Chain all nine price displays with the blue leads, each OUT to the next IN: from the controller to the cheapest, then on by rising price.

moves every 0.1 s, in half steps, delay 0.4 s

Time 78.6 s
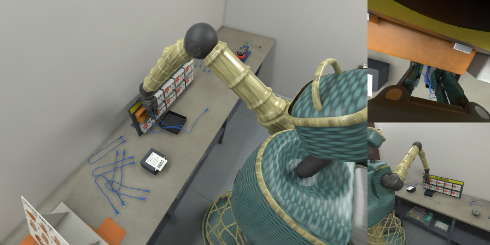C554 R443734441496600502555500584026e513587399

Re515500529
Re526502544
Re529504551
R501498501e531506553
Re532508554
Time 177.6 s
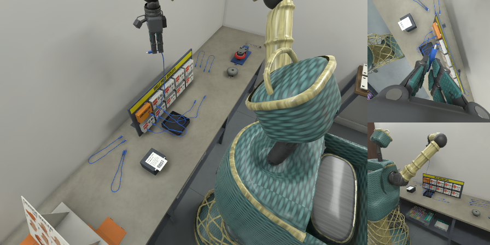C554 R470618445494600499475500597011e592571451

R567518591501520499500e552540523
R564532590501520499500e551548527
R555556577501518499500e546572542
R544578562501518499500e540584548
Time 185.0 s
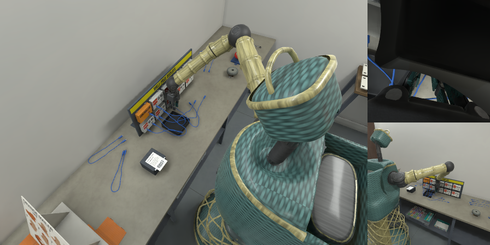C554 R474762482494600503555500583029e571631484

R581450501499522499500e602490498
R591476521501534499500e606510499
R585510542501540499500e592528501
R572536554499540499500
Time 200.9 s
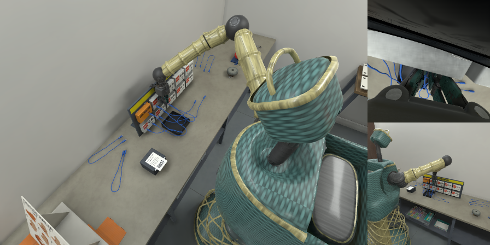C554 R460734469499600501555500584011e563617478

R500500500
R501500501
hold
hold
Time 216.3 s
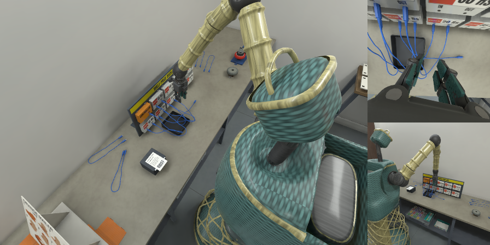C554 R487725464496600504574500567034e554568441

R437506387499536501500
R439506389499536501500
R439506389499538501500e435504408
R439506389499538501500e440508409
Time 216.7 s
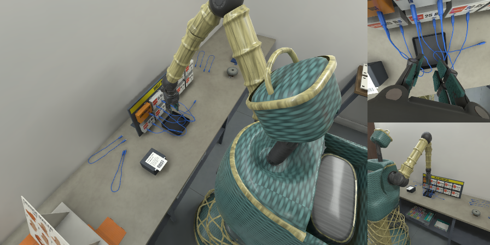C554 R475725440497600505589500546034e533563421

R439506389499538501500e445510405
R439506389499540501500e449512401
R436506391500538500500e454518402
R431508395500538500500e457524421
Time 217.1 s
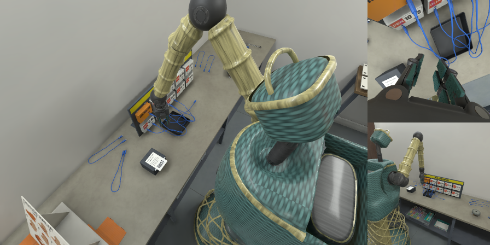C554 R461726417499600506598500521034e516563399

R416512411499538501500e457532463
R400516436499536501500e453544501
R388522473499536501500e447556515
R383524507499534501500e446566532
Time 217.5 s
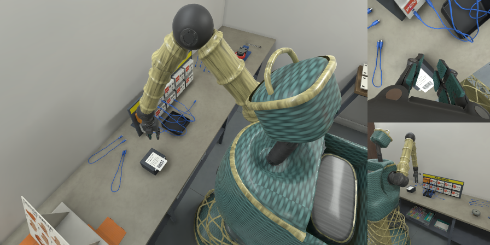C554 R448727393501600506600500492034e505566376

R387524538500534503500e448568544
R394524562500532503500e451570541
R398524575500530503500e453574534
R400528577501528501500e453582534
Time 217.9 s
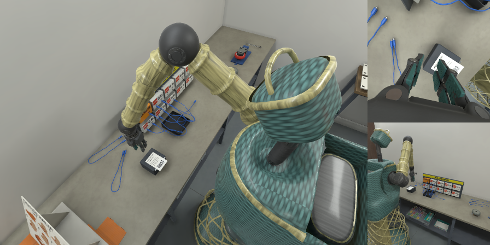C554 R428731379503600506593500464034e494575372

R405536576501526501500
R412546573501524501500
R427558559501518501500
R448566546503514503500
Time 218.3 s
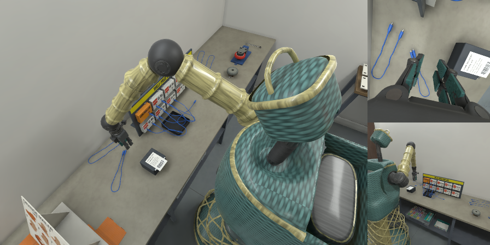C554 R404736390504600504582499443034e483591379

R471564531501510504500
R489554515
R497538505501502501500
R499524501e496518504
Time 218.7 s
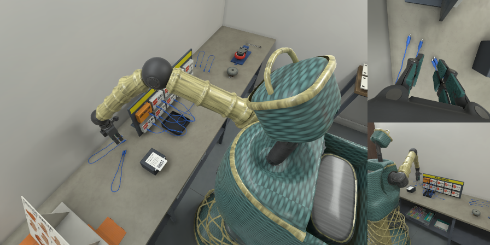C554 R386746404506600504571499429034e473611385

R501512501
hold
hold
hold
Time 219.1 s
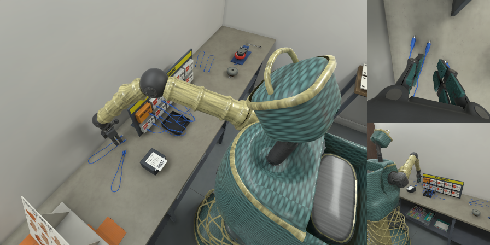C554 R382757408505600504567500426034e469622387

hold
hold
R500500500
hold
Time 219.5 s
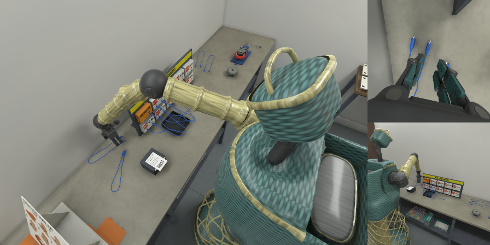C554 R382759408505600504567500426034e468623388

R500500500
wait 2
R498508504500500500489
R498516507
R498532513
R496542517
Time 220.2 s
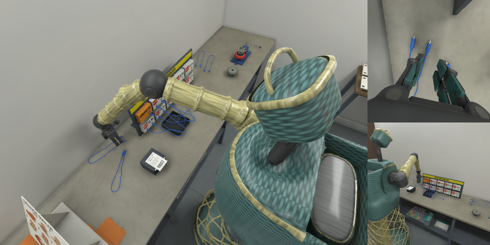C554 R382759408504600504567500426034e468624388

R499546514500502500500
R499540508
R500528503
R501518499
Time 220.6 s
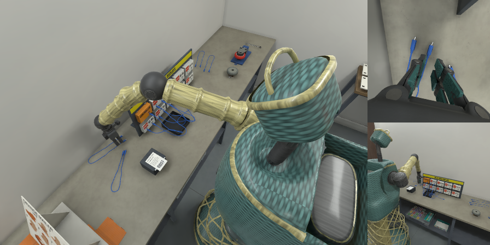C554 R381764410505600504567500426023e468627389

R499508499
R499506499
hold
R500506500500500500490
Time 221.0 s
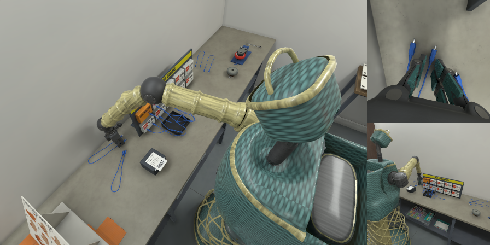C554 R381772412505600504566500425023e466634390

R500506500500500500490
R501506499500500500481
hold
hold
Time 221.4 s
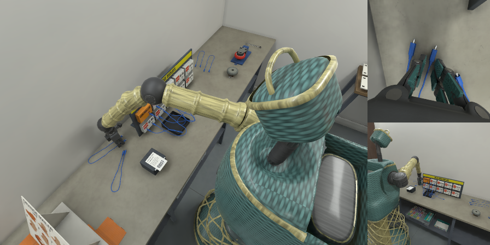C554 R381772412504600504566500425023e466635390

hold
hold
hold
R500490497
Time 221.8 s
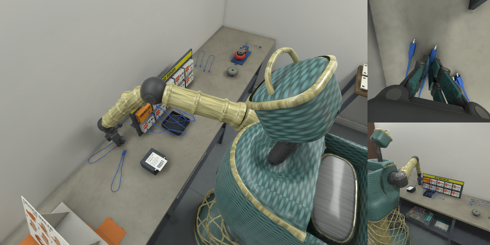C554 R381772412504600504566500425011e466635390

R501468499
R501428501500496500500e514446504
R504396499500492500500e524422503
R508368501500488500500e531404502
R513356499500484497500e541396498
R516348500500482497500e547394499
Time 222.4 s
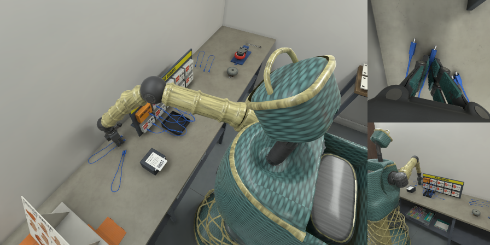C554 R381769412504600504566500425011e466632390

R517348498499480499500e551398500
R518348500499478499500e555402502
R524350500499476499500e561406502
R537354499500474497500e569406503
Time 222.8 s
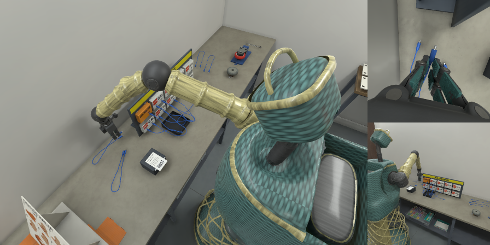C554 R383744412503600505573501431011e473612390

R554360495500474497500e579404505
R581378495500472500500
R608402492499470499500
R631434491500470497500e612406515
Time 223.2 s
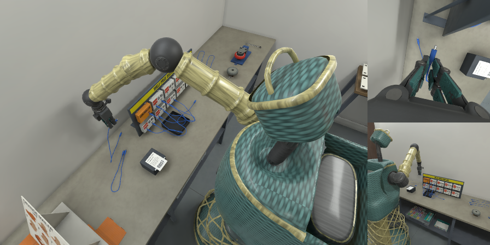C554 R387711411502600505583501444011e485591390

R642462492500470497500
R649486491500470497500
R651496489497468497500e613440523
R652498488497466497500e616448528
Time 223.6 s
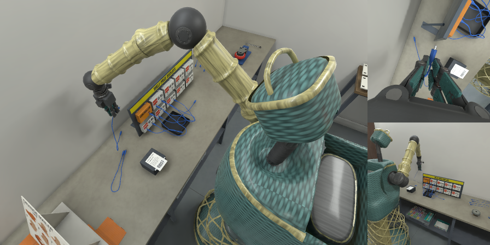C554 R403686410501600506593501462011e505569391

R651498489500466497500e617456527
R652500491500468497500e620462524
R652500491500468497500e623468525
R652506499500466497500e624476529
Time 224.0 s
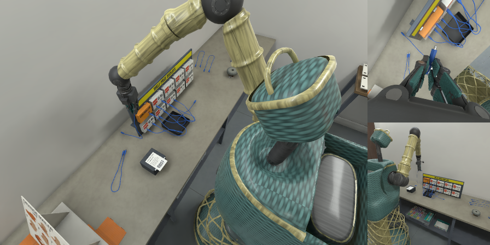C554 R434681407500600506599501484011e530552394

R648514516500466497500e621488537
R633530548499468496500e607504555
R613546576500468497500e585520572
R580560603500468497500
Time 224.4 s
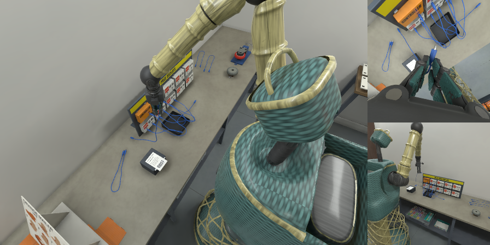C554 R467681405498600506600501509011e556544399

R551568621500468497500
R530572631500470497500e511554600
R522574633503470497500e508562600
R517574634504472499500e507568595
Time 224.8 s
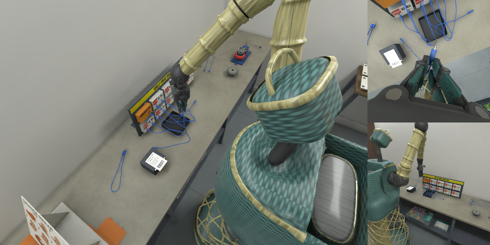C554 R495687414497600505594501533011e580544411

R516574633503472500500
R514574634503474500500
R514574634503474500500e517580586
R512576631503476500500e519588585
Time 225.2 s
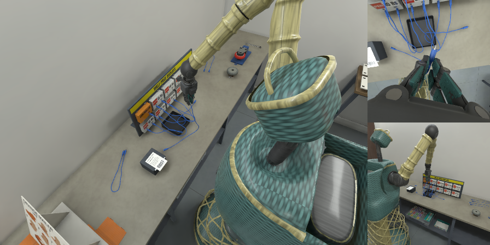C554 R503702440497600504584501554011e585556433

R511582630501478499500e511592579
R505592621501478499500e497594572
R496602610503480500500e485596567
R490610591503484500500e467594559
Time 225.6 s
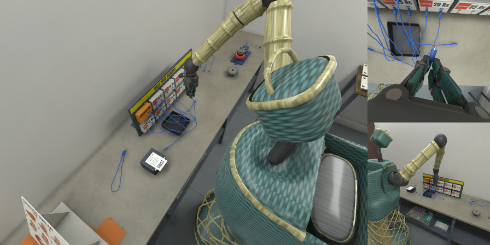C554 R505718468496600504572501570011e589573453

R484612570501488501500e455588548
R479598545e451572535
R477580526e452556524
R484554512503498500500e462538515
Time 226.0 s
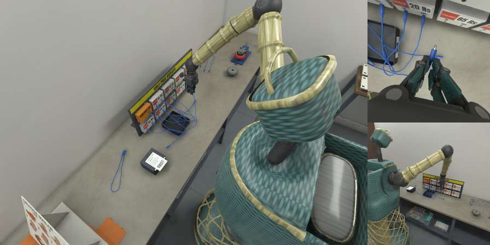C554 R506737494496600503560500580011e589594469

R488532505
R493514501
hold
hold
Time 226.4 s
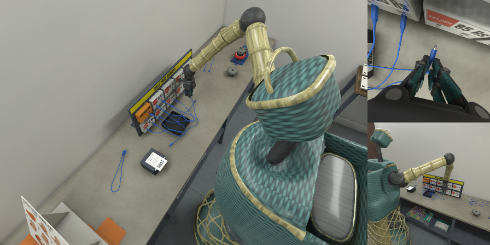C554 R502758505495600502556501583011e579610477

hold
hold
hold
hold
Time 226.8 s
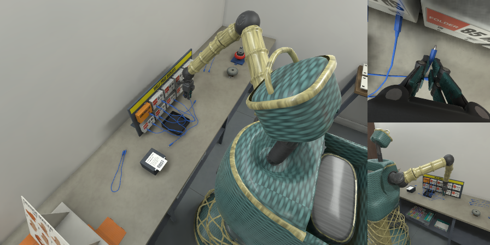C554 R501762506495600503555500584011e576613478

hold
R500498497
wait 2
R489500502
R476504506
R472504511
R478502511
R484496509
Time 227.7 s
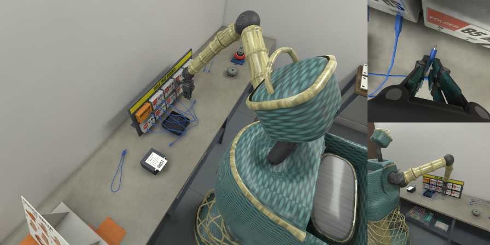C554 R500762505495600503555500584011e576613478

R488498505
R488498505
R487498506
R484498509
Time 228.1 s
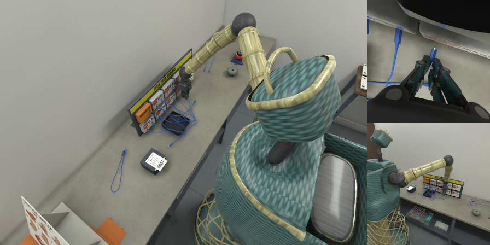C554 R495763508495600503555500584011e572615479

R480498510
R481498509
R484498509
R485496508
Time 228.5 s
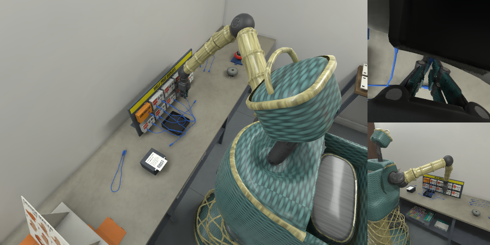C554 R493763509496600503555500584011e570616479

hold
hold
R487496506497500497500
R488496505
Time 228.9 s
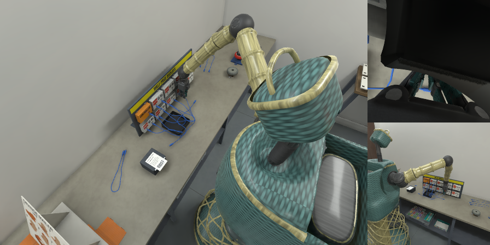C554 R492763510494600504555500583011e569616479

R493496504
R497496500496500496515e504510504
hold
R496496498
R497496500
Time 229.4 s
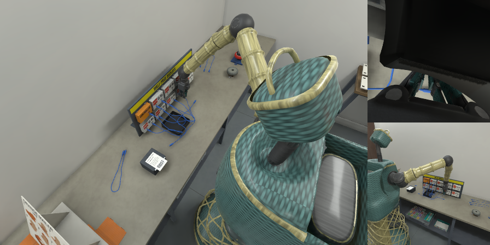C554 R492763510493600505555500583011e570616479

hold
hold
R503488497499500496508
R510478494
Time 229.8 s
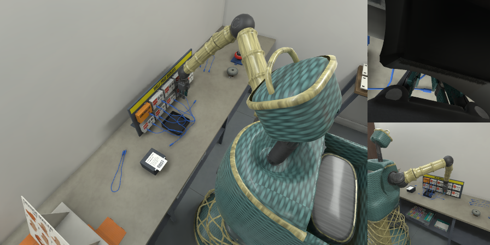C554 R492763510493600504555500583026e571617479

R522460483
R535446477499502499500
R544436472500514500500e554448482
R547440469500530500500
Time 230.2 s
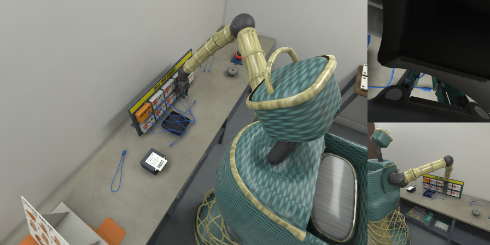C554 R492762510494600504555500583034e571616479

R541456474499550499500
R530472479499566499500
R526486485499574499500e467450468
R528494486500576500500e462458469
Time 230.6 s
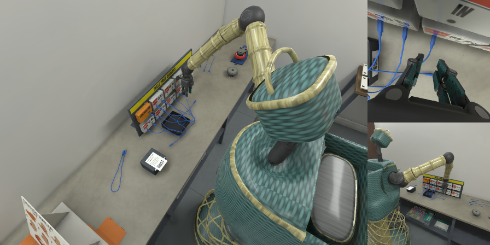C554 R500750505494600504561500579034e579607476

R526504487500576500500e452466470
R522512489500574500500e442474474
R518522490500572500500e439484479
R513526491500570500500e439494482
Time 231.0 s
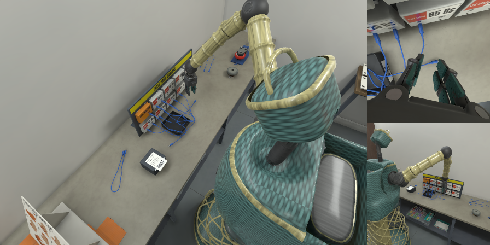C554 R507745501497600505591500541034e578595469

R512528495500564500500
R510528496500554500500
R509532498500536500500
R510534496500520500500
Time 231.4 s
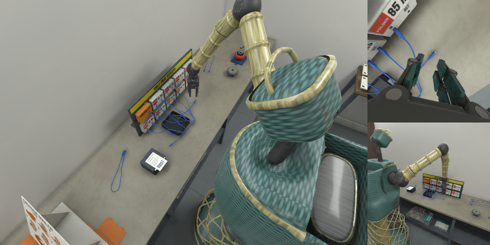C554 R512749499500600506599501487034e567589463

R509528498500510500500
R506518498
R503508497
R500502497
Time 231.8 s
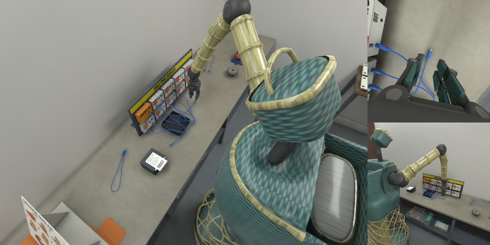C554 R514756498502600505589500454034e556590461

hold
hold
hold
R496506498500500500489
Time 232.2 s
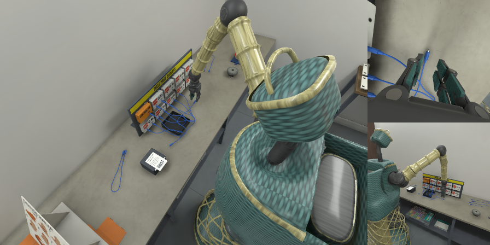C554 R515759498502600505587500451034e553593462

R493516498
R487532498
R486546496e475536514
R489548496
R496542498
R496528498
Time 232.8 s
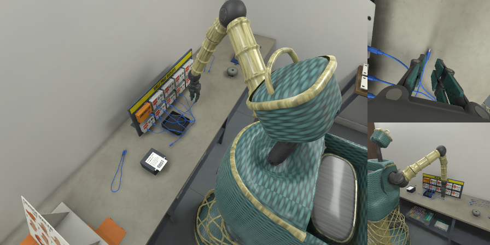C554 R514761498502600505587500452023e551594463

R499516499
R499508499
R501506499
hold
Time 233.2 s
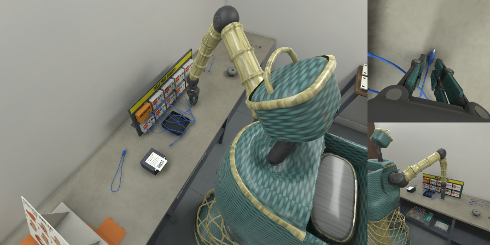C554 R512771498503600505587500451023e546602465

R501506499500500500490
R501506499500500500490
R500506500501500499490
R500506500501500499494
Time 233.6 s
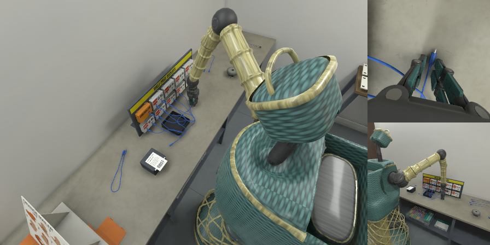C554 R512772498502600505587501451023e545604466

R500506500500500500494
R500506500500500500494
hold
hold
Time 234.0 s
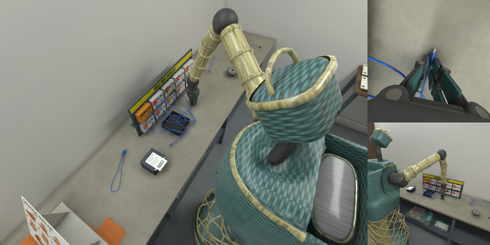C554 R512773498502600504587500451012e545604466

R500496500
R500482500
R500458500500494500500
R501440499500484500500
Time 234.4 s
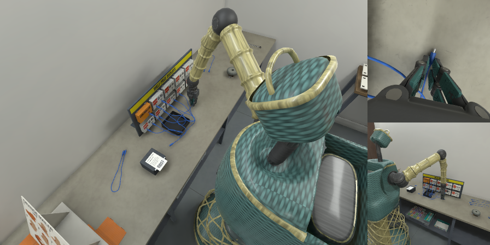C554 R512773498502600504587500451011e545604466

R500436500500462500500e555460496
R497442500500440500500e571470504
R497448503499430499500e579480510
R497454503500428497500e581490513
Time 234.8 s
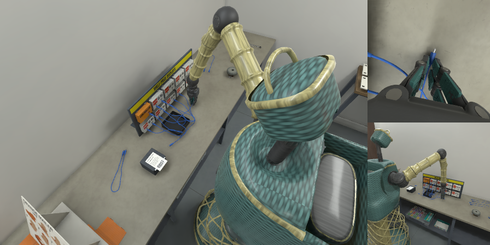C554 R512769498502600504588500453011e547601465

R496456501499428499500
R496458501499428499500
R494458502500428500500
R493456504500428500500e577512515
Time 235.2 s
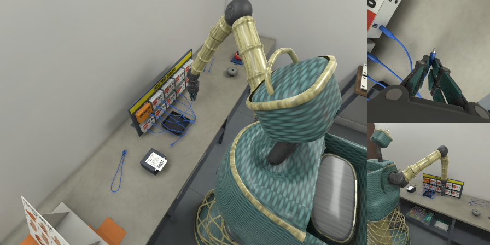C554 R511756498500600505600501490011e561593465

R491452505499428499500e581518516
R488448505499432499500e567518513
R478446511500448500500e543512507
R466448516500468500500e518506503
